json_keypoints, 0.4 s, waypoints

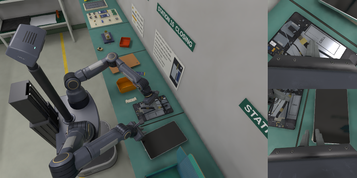R 432 -297 909, 61 16 -78, 26 -97 0, 18. L 603 -125 827, 33 -51 -80, -84 -54 0, 0. Base. Camera 248 -677 1897, 19 58 -80, 95 -32 -1
{"right": {"points": [358.8, -316.0, 1002.1, 426.7, -278.3, 908.6, 436.4, -315.0, 908.7]}, "left": {"points": [563.3, -64.1, 922.6, 594.2, -130.2, 826.8, 611.0, -119.4, 826.8]}, "base": [0.0, 0.0, 0.000]}

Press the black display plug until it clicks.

{"right": {"points": [358.8, -316.0, 1002.1, 426.6, -278.2, 908.6, 436.4, -314.9, 908.6]}, "left": {"points": [563.1, -63.7, 910.4, 594.3, -129.7, 814.5, 611.2, -118.8, 814.6]}, "base": [-0.1, 0.1, 0.000]}
